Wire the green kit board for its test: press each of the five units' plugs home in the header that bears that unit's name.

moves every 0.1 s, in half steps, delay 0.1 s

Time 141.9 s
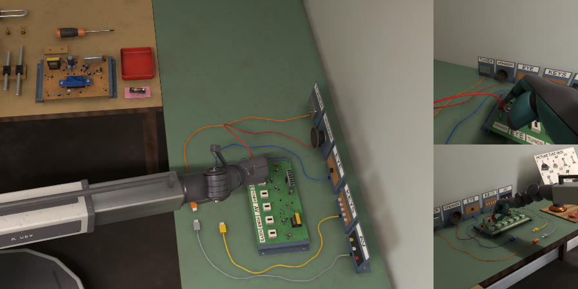C557 R551827450505579562597482515000t514536622i516563622m507532570r492529564l483531556e497790404

R527514499516498527500t502515495i502487497m500500499
R518514499512500520500t501509497i501493499
R513512501508500512500t502508498i501495499l501500501
R511510501m500500501
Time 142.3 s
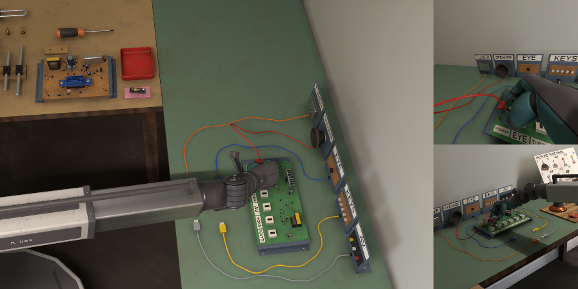C557 R555830450491571569599498515000t513535622i516563622m507532570r492529564l483531556e509793401

R506506500t502509497l501500502
hold
hold
hold
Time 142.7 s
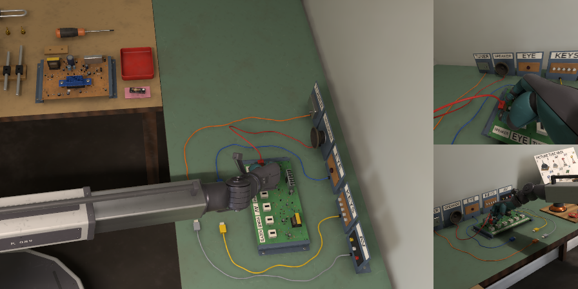C557 R556831450490571570599499515000t514535622i516564622m507532571r492529564l483531557e511794400

hold
R502506499504504505500
R502512499506508509500
R502514499
R502512499502502501500
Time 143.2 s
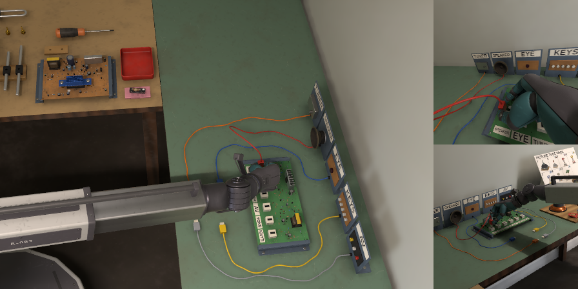C557 R556832450490569572599502513000t514535622i516564622m507532571r492529564l483531557e511796400

R502510499
R499508498
R500506500
R500506500
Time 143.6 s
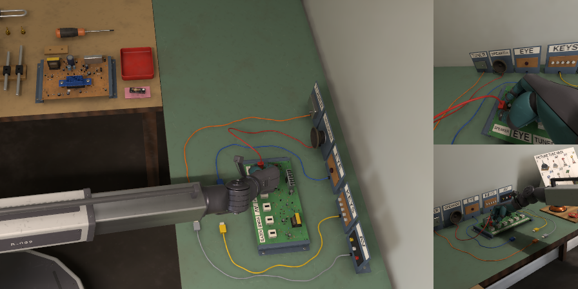C557 R557834450490568573599502512000t514535622i516564622m507532571r492529564l483531557e511798400

hold
R500506500t501510497i501492499
Rt501511496i501490498
R501506502t501513495i501488497l501500500
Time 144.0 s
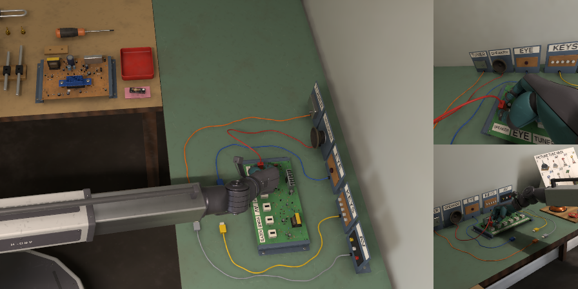C557 R556835450490568573599502512000t514536622i516564623m507532571r492529564l483531557e511798400

R501506502498504501500t501515494i501487496m500500499
R498508501498508501500t502516494i502484496
R498508501500510500500t501517494
R499508502t501516494
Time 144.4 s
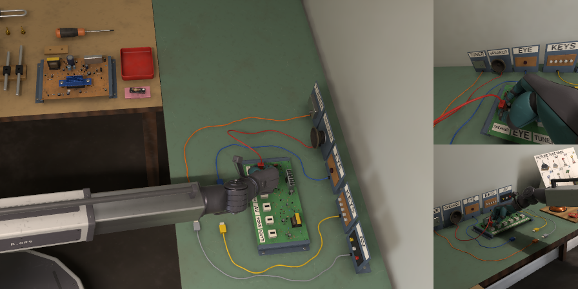C557 R556835450492568573600502509000t515537622i516564622m507532570r492529564l483531556e510798401

R501510504501488502500i502482495
R503510503499474502500
R503510503498484501500
R499510502500502500500
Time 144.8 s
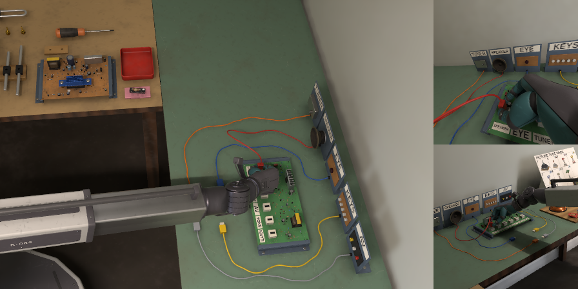C557 R556835450487568572599502515000t515537622i515564622m507532570r492529564l483531556e513799400

R498508501500508500500
hold
hold
R499510502t500519492i503478494m500500501l500500501
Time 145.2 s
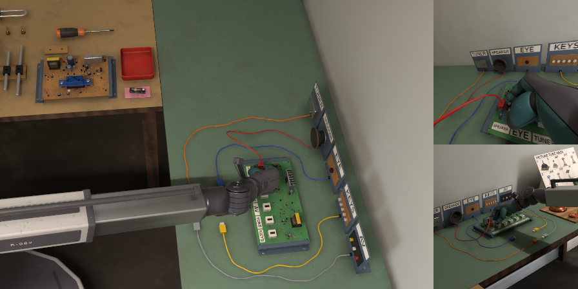C557 R556835450489568573599502513000t515537622i515564622m507532570r492529564l483531556e512799400

R497510503t502530484i506467486
R497510503t503533482i507463484
R497512503t504533481i507463483
R495516504m500500499
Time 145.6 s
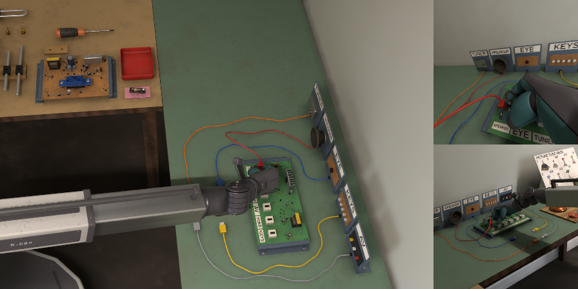C557 R556836450490568573599502513000t515538621i516564623m507532571r492529564l482531557e511799400

R493520504
R493524504
R495528504499498502500t506533480i506463484l501500500
hold
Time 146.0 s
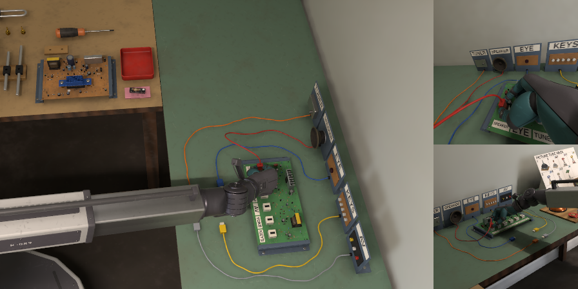C557 R556837450490568573599501513000t516540620i517566623m507532570r492529564l482531557e511801400

hold
R499510504
R501504502
R501500502499502502500
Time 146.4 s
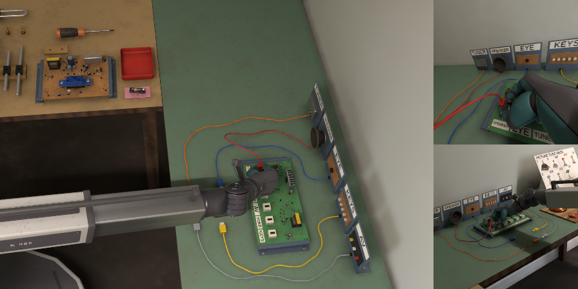C557 R556837450489568573599502513000t516540620i516566623m507532570r492529564l483531556e511801400

R502496499
hold
R502498499
Rt506530483i506466487
Rt505523489i504474492m500500499r500500498l501500500
R502498499500502500500t505522489i504475492
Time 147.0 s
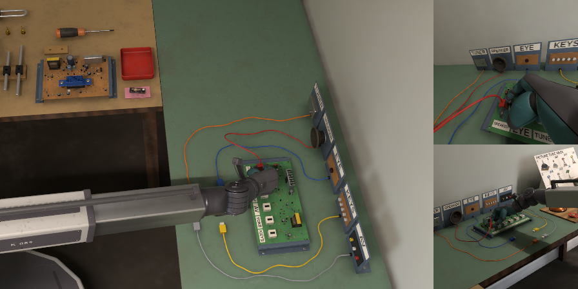C557 R556837450489568573599503512000t514539621i515566623m507532570r492529564l483531556e511800400

Rt506526487i505471491
Rt505523489i504476493
Rt506525487i505473491
R502502499t505521490i504479494
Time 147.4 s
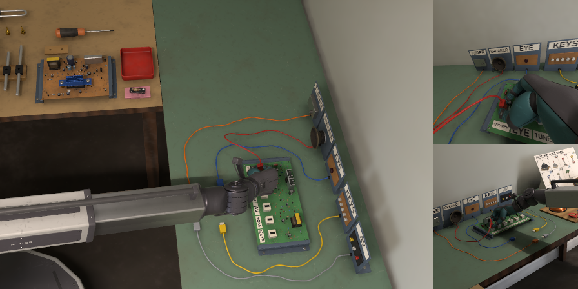C557 R556837450490568573599503511000t514538621i515565623m507532569r492528563l483531556e511800400

R502506499t503514494i502486497r500500499
R502506499t501505498i501495499r500500499
R504500499t499499500i499502500r499500500l499500500
R501482487t499498500i499502500r499500500l499500500
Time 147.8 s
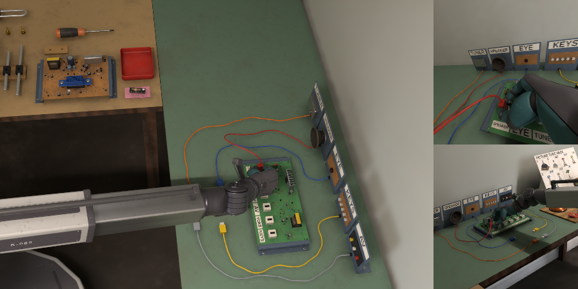C557 R556837450490568573599502511000t515537621i516566623m507532569r492528563l483531556e511800400

R496464476498500499500i499502500r500501500l501500500
R490462478492498486500t500499499i500502500r501500500l501500500
R486472485485498475500t500495500i500503500m500500503r500500502l501500502
R483482492481500470500t500490500i500506500m500499507r500500503l501499506
